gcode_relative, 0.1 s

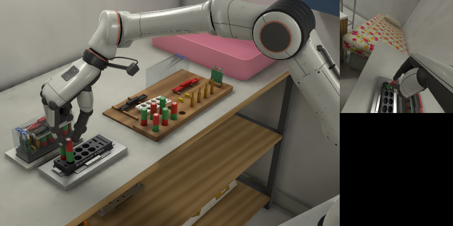R 604 444 896, -2 7 -100, -1 100 7, 3, tips 20 49 176, 23 83 178, 10 64 89, -14 61 79, -31 59 72. Camera -343 787 1604, 70 -47 -54, -54 -84 4

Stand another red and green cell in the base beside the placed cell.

G91 G1 X-0.1 Y-0.2 Z-2.5 A0.0 B0.0 C0.0 S0.0
